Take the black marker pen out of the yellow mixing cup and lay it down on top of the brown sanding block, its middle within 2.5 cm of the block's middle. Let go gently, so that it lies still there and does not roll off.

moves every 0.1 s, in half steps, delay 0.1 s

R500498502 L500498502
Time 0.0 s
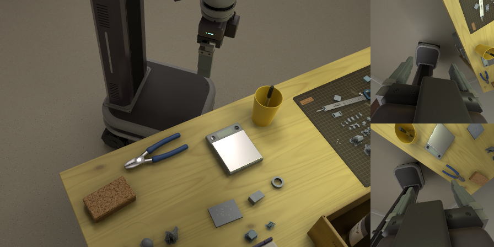C557 R524670406500600499470500405094e509552437 L588662489501600500469500405094e558551522

R501500504496500499500
R505504505491502496497
R513514507484504490500
R520522511475506486491
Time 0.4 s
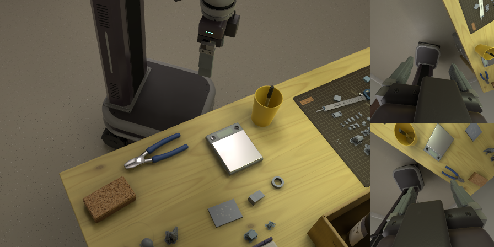C557 R525671406504600493468495405091e509553439 L588662489501600500470500405094e558552522

R526524513470508480500e498522534 Le500500498
R528524513470506478500
R526526513471506476492 L497498503
R532526514474508471500e494542533 Le500500498
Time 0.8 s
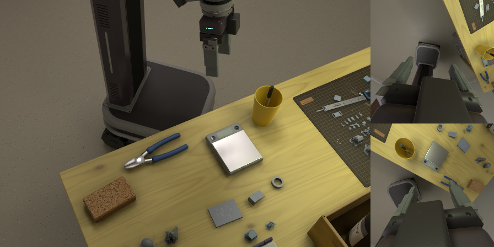C557 R531678408517594471462479410074e509558445 L588662489501600500470500405094e558551522

R532524514477508468492e503540511
R529522515480506464500e517538482
R527522515484506463493e523544465
R527522515487506462500e517554463 Le500500498
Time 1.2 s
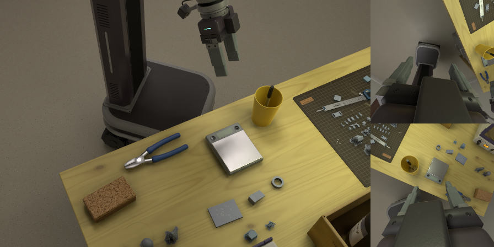C557 R538683411537582456451477416059e511567443 L588663489501600500470500405094e559551522

R527520515489504462493e518564461
R525520514489502460500e512572458 Le500502500
R525518514489500460493e506582458 Le500500498
R525518514489498460500e504588460 Le501498496
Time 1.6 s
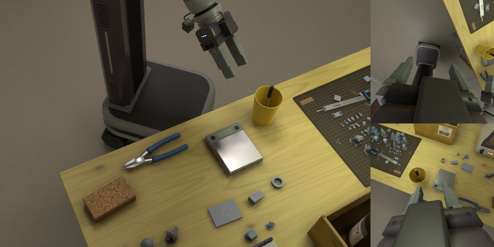C557 R544688413559563449444487418045e515582435 L588662489501600500470500405094e559551522

R525520514491496461500
R525522514489494460500
R525520514489492460500
R523522514489490462500
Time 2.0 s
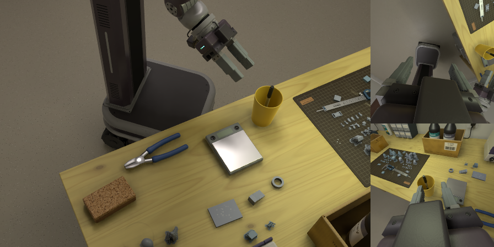C557 R550692415575542448445495417045e513602432 L588663489501600500470500405094e559551522

R522522512488490466500
R520522509487488470500
R517520506489490477500
R511516505493492486500
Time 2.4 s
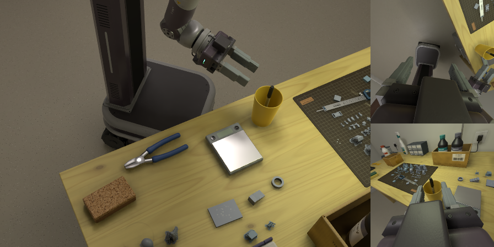C557 R554697417585520452451500413045e510619432 L588663489501600500470500405094e559551522

R505510503
Re510516476 Le497506503
R500500502500500500500e508508477 Le498506501
hold
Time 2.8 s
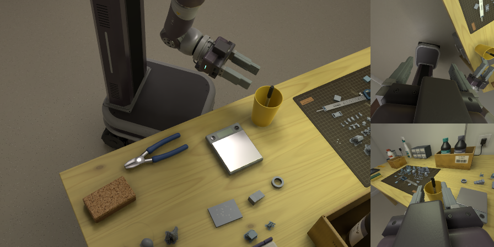C557 R555699417587518453452500412045e510622430 L588662489501600500470500405094e558551522

hold
hold
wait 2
R497496503
hold
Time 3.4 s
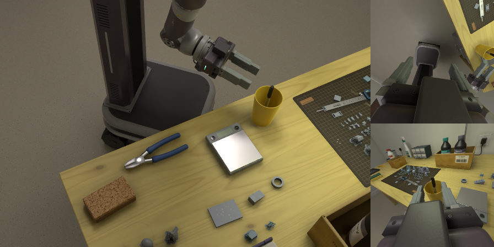C557 R555699417586518453452500412045e510622430 L588663489501600500470500405094e558551522

hold
hold
R511502497
R524506487
R535510482
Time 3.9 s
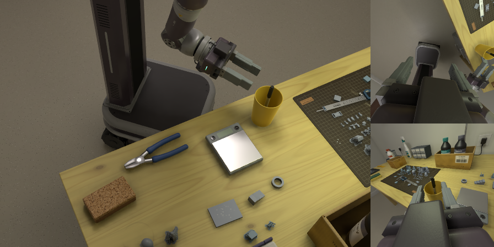C557 R558699415587517453452500412045e513623430 L588662489501600500470500405094e558551522

R540512479
R538512480
R529508484
R517504490500500500500
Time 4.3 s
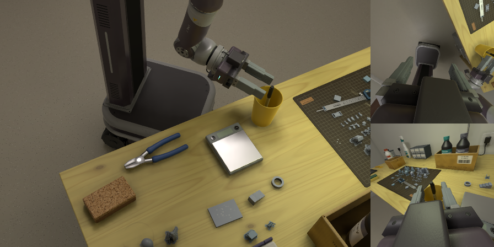C557 R566702411587517453452500412045e519625431 L588663489501600500470500405094e558551522

R510500494
R504500499
hold
hold
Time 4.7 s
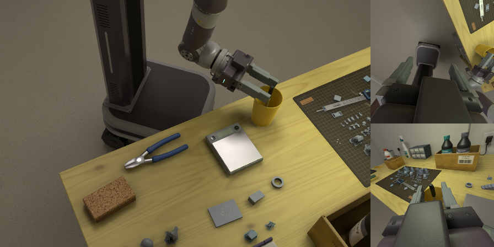C557 R567703410587517453452500412045e520625431 L588662489501600500470500405094e558551522

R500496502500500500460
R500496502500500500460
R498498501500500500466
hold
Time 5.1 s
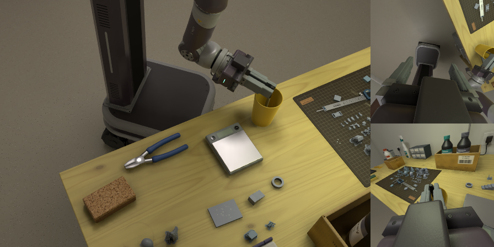C557 R567703410587517453452500412011e520625431 L588662489501600500470500405094e558551522

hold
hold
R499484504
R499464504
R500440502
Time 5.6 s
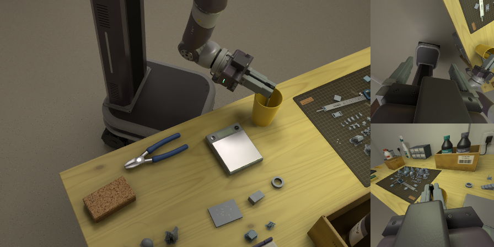C557 R567699410586518453452500412011e520621431 L588663489501600500470500405094e558551522

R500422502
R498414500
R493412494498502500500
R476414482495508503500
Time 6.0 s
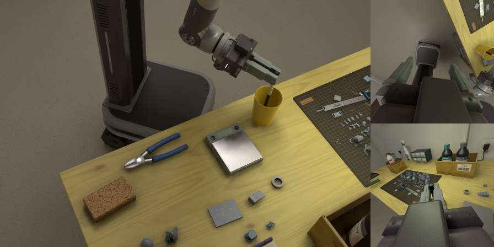C557 R567685410586518453452500412012e520604430 L588663489501600500470500405094e558551522

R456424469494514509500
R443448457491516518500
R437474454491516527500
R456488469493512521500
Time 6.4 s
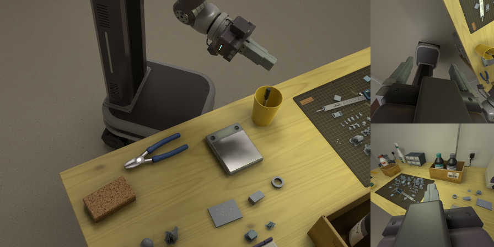C557 R555671401577527443443488418000e512588428 L588662489501600500470500405094e558551522

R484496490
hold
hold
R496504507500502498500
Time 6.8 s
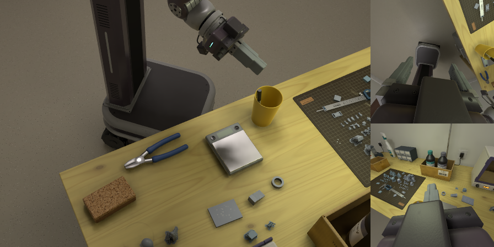C557 R553671400575529440442485420000e512587428 L588663489501600500470500405094e558551522

R494516517501504494522
R493538529503508488500e521564499 Le500500498
R489562543503512480540e532600504 Le501500496
R489578551504514474522e534626521 Le501500496
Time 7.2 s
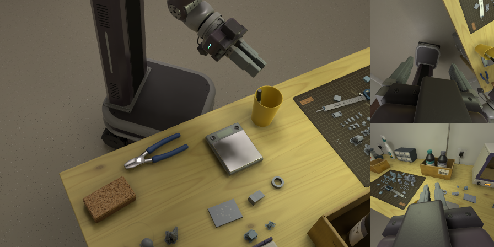C557 R552677404574525438438490422037e516600429 L588662489501600500470500405094e558551522

R489584555507514471500
R490580549507510471500
R495572538507506473500
R499556522505504479500e504578544 Le501502496
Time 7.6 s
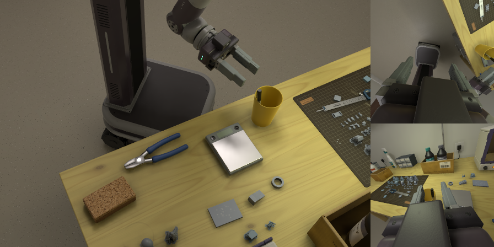C557 R551695413573512433432508427044e521626438 L588663489501600500470500405094e558551522

R500536510503504486500e498546533 Le503500497
R501518502e498518518
hold
hold
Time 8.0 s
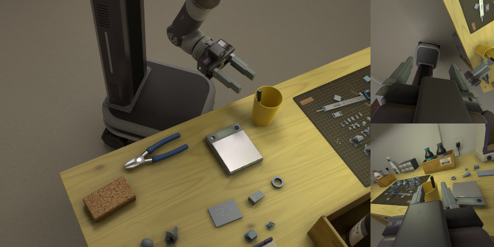C557 R551702415572507431431515429044e520633443 L588663489501600500470500405094e559551521

R500498502
R507498496
R515498487500500498500
R522500479
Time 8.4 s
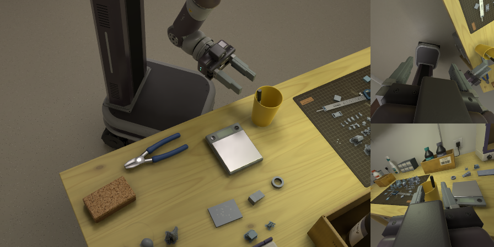C557 R553702414572507431431515429044e521632442 L588662489501600500470500405094e559551522

R527500474
R525500475500498500500
R519498482
R511498488
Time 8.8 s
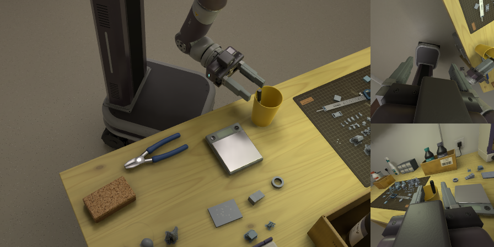C557 R558703408573506432432516429044e522632440 L588663489501600500470500405094e559551522

R508498494
hold
hold
R500498502500500500460
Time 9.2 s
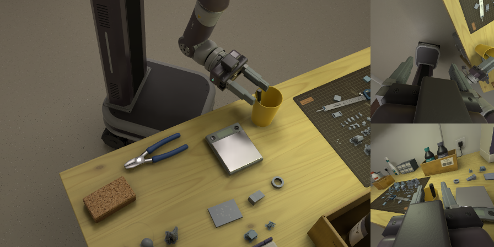C557 R560703407573506432432516429044e523632440 L588663489501600500470500405094e559551522

R500496502500500500460
R498496501500500500473
hold
hold
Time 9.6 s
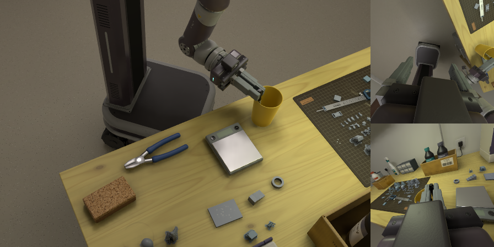C557 R560703407573507432432516429010e523632440 L588663489501600500470500405094e559551522

hold
R499484504
R499464504
R500440502
R500424500
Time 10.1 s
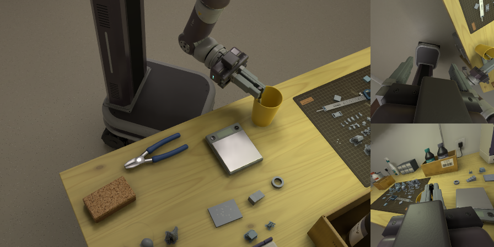C557 R559696407573507432432516429010e524625439 L588663489501600500470500405094e559551522

R498416500
R493414496498502500500e511422482 Le502500500
R479416485497508505500e504420476 Le500502500
R466426471495514511500
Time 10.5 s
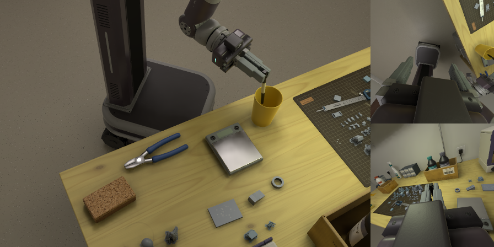C557 R557678406571509430430514430010e525607436 L588662489501600500470500405094e559551522

R455450466495514521500
R451472465495514530500
R451488465494514533500
R451498465495512536500
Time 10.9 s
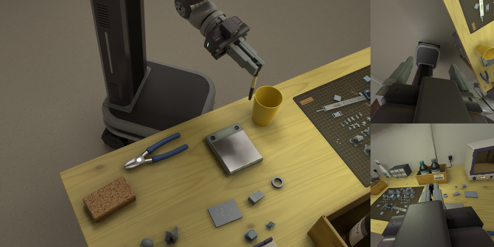C557 R547671398561519423422497438010e519594432 L588662489501600500470500405094e559551522

R454504468497510536500
R456508471499508537500
R455510472501506537500
R457512473501506537500
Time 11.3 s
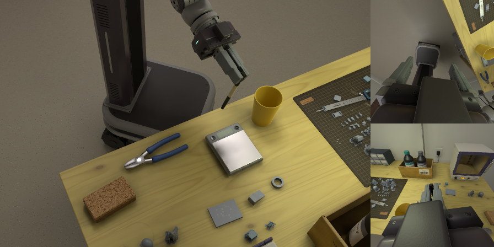C557 R538673391549534420423474442010e514587428 L588663489501600500470500405094e559551522

R459514473503504538500
R460516478505500536500
R460516478505498536500
R461518476505496536500
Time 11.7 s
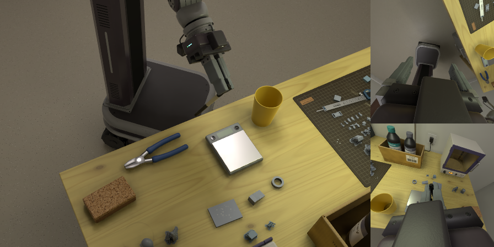C557 R530677386539546420430458442010e510581425 L588663489501600500470500405094e559551522

R460520478507496537500
R462520480510494535500
R463518483510492535500
R463518483512490534500
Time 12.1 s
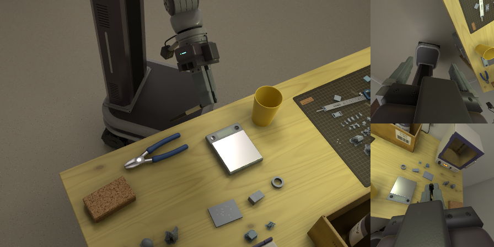C557 R521682380526561426449443435010e506578423 L588663489501600500470500405094e559551522

R466520481512488534500
R466522481513486532500
R465522483515486532500
R465522483515484531500
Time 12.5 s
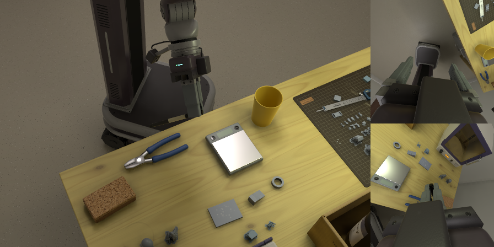C557 R514687376517574435471440425010e503576420 L588662489501600500470500405094e559551522

R465522483516482529500
R465522483516482527500
R463524483519480525500
R465526483519480523500
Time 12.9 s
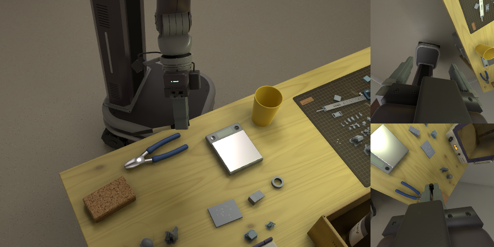C557 R506693371509584447494447415010e499577416 L588662489501600500470500405094e559551522

R465526483519478521500
R465528483519476521500
R463528483520476519500
R463530483521476515500
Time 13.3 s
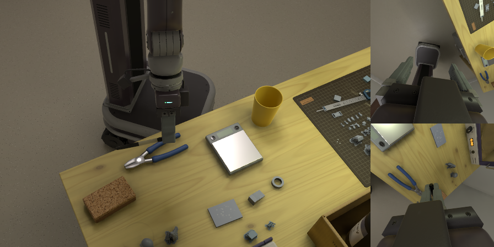C557 R499700367503592461517461409010e495581411 L588662489501600500470500405094e559551522

R467530484521476514500
R469528484518478511500e482524454 Le500500500
R467528484518478511500e484520440 Le500500500
R463534483519476513500
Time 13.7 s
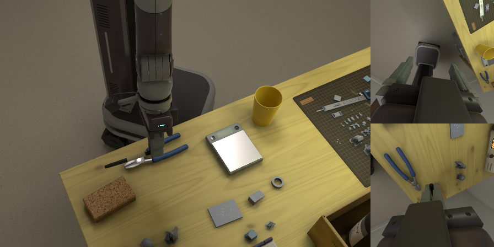C557 R493706364501597475534476409010e491586402 L588662489501600500470500405094e559551522

R462536480518474517500
R465534483516476518500
R469532484512480517500
R473530485509486515500e499542479 Le500500500
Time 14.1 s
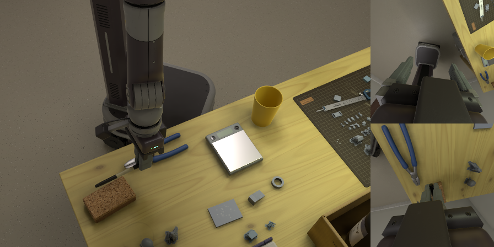C557 R486714360492599488552494415010e490597399 L588662489501600500470500405094e559551522

R480526489506492510500
R487522493
R493512494
R496504501498502500500
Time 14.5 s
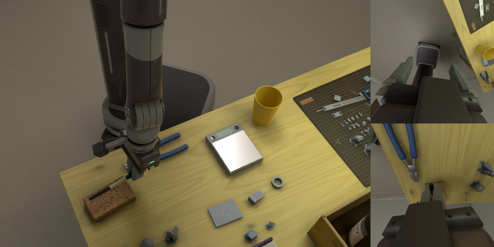C557 R482721357487599492556501417010e489604396 L588663489501600500470500405094e559551522

hold
hold
hold
R498498500
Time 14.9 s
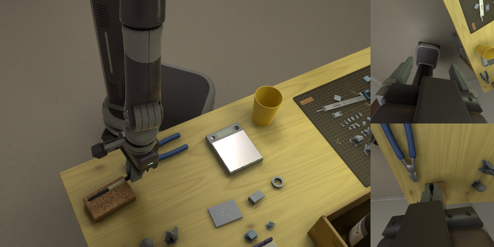C557 R482721357487599492556500417010e489604397 L588663489501600500470500405094e559551522

R497500497
R495502497
R493502496
R493502496
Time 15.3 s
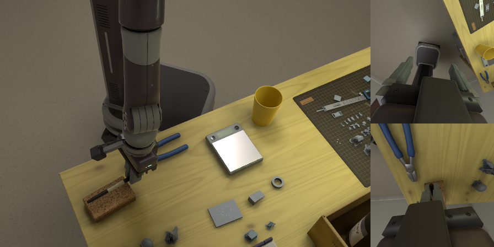C557 R481722356487599492556500417010e489605396 L588663489501600500470500405094e559551522

R495504497
R497506497
R496506499
R498506500
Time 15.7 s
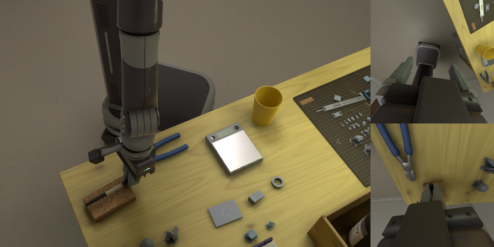C557 R480723355487599492556500417010e488607397 L588663489501600500470500405094e559551522

R498504501
R499502504
R499502504
R500502502
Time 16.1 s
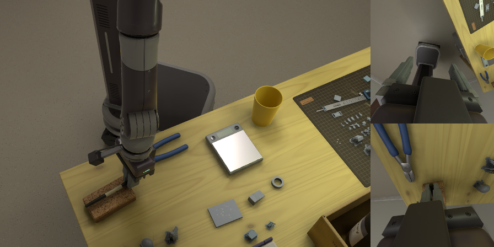C557 R480725355487599492556500417010e488609397 L588662489501600500470500405094e559551522

R500502502
R500502502
R500502502
R500502502
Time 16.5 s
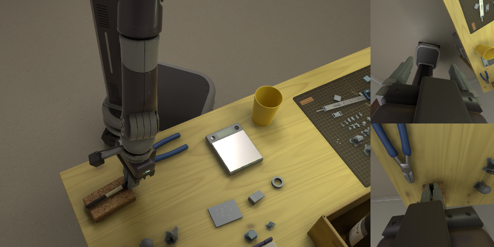C557 R480726355487599492556500417010e488610397 L588663489501600500470500405094e559551522

R499502504
hold
hold
R498496501
hold
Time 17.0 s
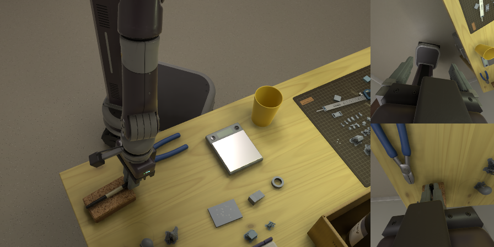C557 R480726355487599492556500417010e488610397 L588663489501600500470500405094e559551522

hold
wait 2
R499500504
R500502502
R500502502
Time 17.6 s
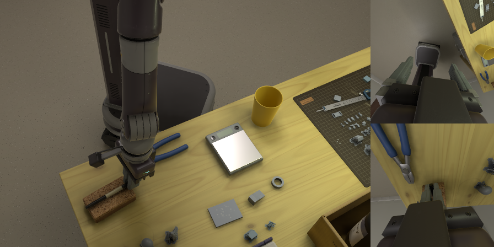C557 R480726355487599491556500417010e488611397 L588662489501600500470500405094e559551522

R499498504
hold
R500498502
hold
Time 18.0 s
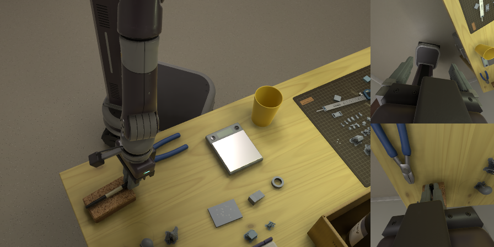C557 R480726355487599492556500417010e488611397 L588663489501600500470500405094e559551522

hold
hold
R500496502
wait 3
R499496504500500498521
hold
hold
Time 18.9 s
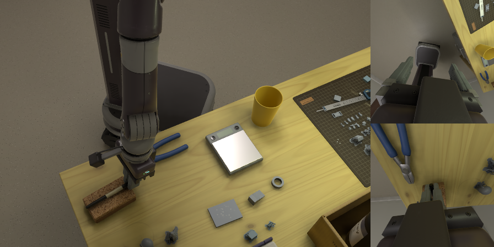C557 R480726355488599492556500417029e488610397 L588662489501600500470500405094e559551522

hold
R500494502
R500488502
R500478502500498500514
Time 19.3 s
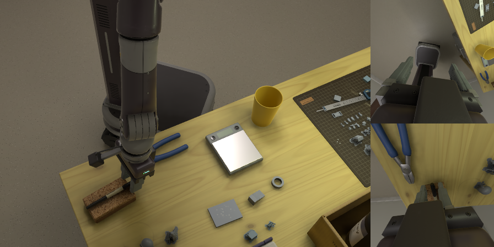C557 R480725355488599492556500417031e488609397 L588663489501600500470500405094e559551522

R499468504
R501454504500500500535
R503440503
R503434505500500500521
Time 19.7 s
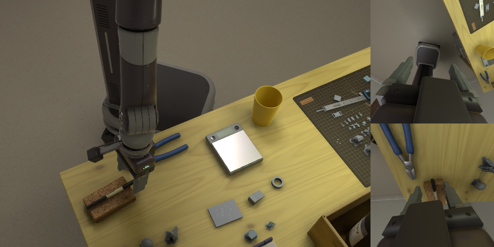C557 R480716355488599492556500417074e488600396 L588663489501600500470500405094e559551522

R503434505500500500500
R503444505
R501460504
R501476502
